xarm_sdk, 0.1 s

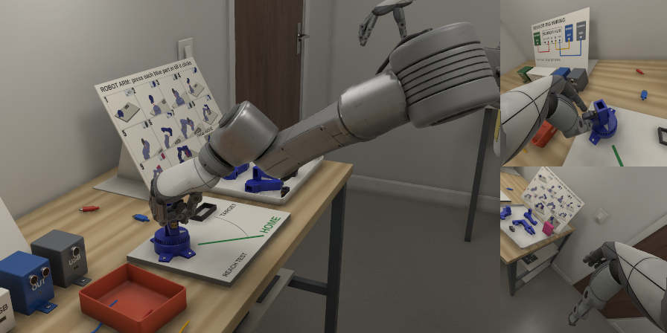R 499 -360 302, 0 0 -100, 96 29 0, 104, tips 9 -10 133, 25 112 135, 6 113 135, -11 113 131. L 607 556 96, 27 -23 -94, -69 -73 -2, 9, tips 16 -32 134, 17 -69 135, 7 -46 78, -11 -44 71. Camera 52 1268 545, 45 -81 -36, -87 -48 0
right.set_servo_cartesian([498.5, -360.2, 301.8, 179.8, 0.0, 106.9])
right.set_gripper_position(850)
right.move_thumb(8.8, -9.9, 133.1)
right.move_index(24.9, 112.3, 134.9)
right.move_middle(6.5, 112.7, 135.3)
right.move_ring(-11.4, 113.1, 131.3)
left.set_servo_cartesian([606.5, 556.1, 96.2, -178.9, -20.7, -43.9])
left.set_gripper_position(73)
left.move_thumb(15.6, -32.4, 134.0)
left.move_index(16.8, -69.1, 135.3)
left.move_middle(6.6, -46.0, 78.1)
left.move_ring(-10.7, -43.6, 71.3)

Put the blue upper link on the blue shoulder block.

right.set_servo_cartesian([498.4, -360.3, 301.8, 179.7, 0.0, 106.9])
right.move_middle(6.5, 112.7, 135.4)
left.set_servo_cartesian([600.7, 560.7, 121.1, -178.9, -20.7, -43.9])
left.set_gripper_position(71)
left.move_thumb(16.1, -32.5, 134.0)
left.move_index(16.8, -68.9, 135.3)
left.move_middle(7.1, -46.8, 79.9)
left.move_ring(-10.7, -43.6, 71.5)
